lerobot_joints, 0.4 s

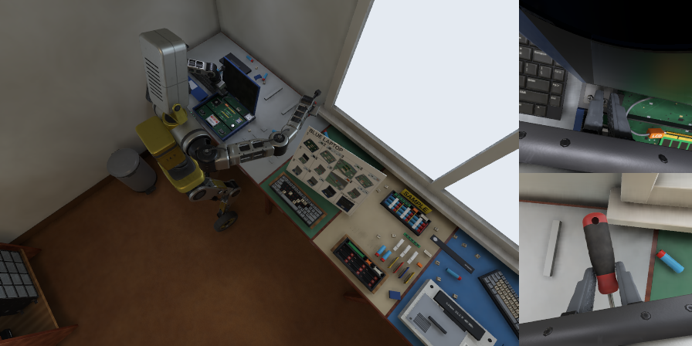R joints 84 25 -91 50 87 -56 1, 683 -184 146, 43 20 -88, 41 -91 0, 28. L joints 58 68 -79 106 64 -66 45, 431 338 40, 20 2 -98, 6 -100 -1, 8. Torso joints 398. Base. Camera -53 -726 1268, 23 34 -91, 79 -61 -2
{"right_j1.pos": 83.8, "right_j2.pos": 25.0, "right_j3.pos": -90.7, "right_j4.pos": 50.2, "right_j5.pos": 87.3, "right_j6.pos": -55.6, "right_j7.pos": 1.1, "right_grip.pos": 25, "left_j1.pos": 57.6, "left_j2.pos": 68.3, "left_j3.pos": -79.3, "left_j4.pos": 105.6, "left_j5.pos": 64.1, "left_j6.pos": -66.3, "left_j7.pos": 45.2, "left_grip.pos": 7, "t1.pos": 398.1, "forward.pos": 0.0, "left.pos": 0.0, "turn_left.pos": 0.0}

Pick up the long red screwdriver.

{"right_j1.pos": 83.8, "right_j2.pos": 24.9, "right_j3.pos": -90.7, "right_j4.pos": 50.1, "right_j5.pos": 87.3, "right_j6.pos": -55.6, "right_j7.pos": 1.1, "right_grip.pos": 0, "left_j1.pos": 57.1, "left_j2.pos": 68.1, "left_j3.pos": -79.4, "left_j4.pos": 105.2, "left_j5.pos": 63.9, "left_j6.pos": -65.5, "left_j7.pos": 45.1, "left_grip.pos": 6, "t1.pos": 398.0, "forward.pos": 0.0, "left.pos": 0.0, "turn_left.pos": 0.0}
